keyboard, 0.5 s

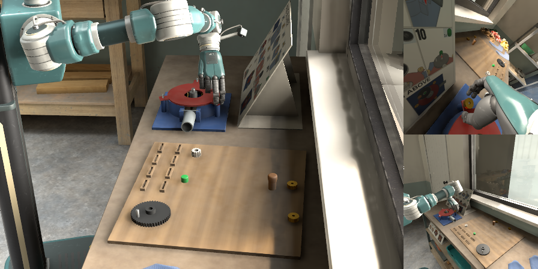R 25 832 1779, 1 100 1, 8 1 -100, 38, tips 14 20 124, 24 72 125, 7 74 125, -10 41 62, -22 40 56. Base. Camera 906, -1 47 88, 100 3 0

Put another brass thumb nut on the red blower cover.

> r7 s1 x2 ring 0 -1 2 little 1 0 3
